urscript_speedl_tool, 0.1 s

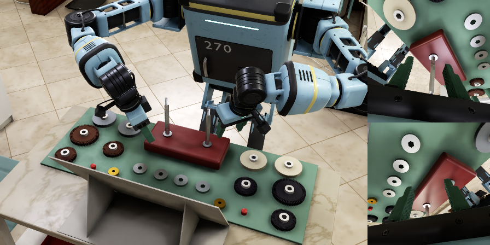R -108 826 934, 31 94 14, -38 -1 92, 54. L 127 794 903, -16 94 31, -90 -1 -43, 54. Camera 1819, 0 65 76, 100 0 0

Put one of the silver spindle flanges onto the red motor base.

speedl(in_tool([0.092, -0.039, 0.098, 0.26, -0.25, 0.61]), a=5) # right
rq_move(129) # right
speedl(in_tool([0.106, 0.173, 0.126, -0.25, -0.25, -0.58]), a=5) # left
rq_move(131) # left
